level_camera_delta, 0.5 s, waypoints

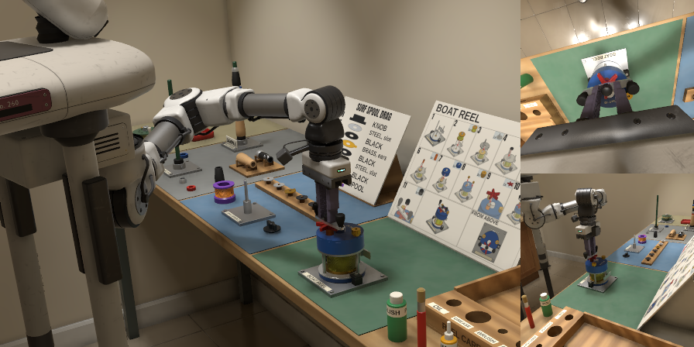R 89 597 1525, -1 100 1, -45 -1 89, 24. Camera 744, -2 31 95, 100 8 0

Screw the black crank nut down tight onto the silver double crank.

R500499500501376499500
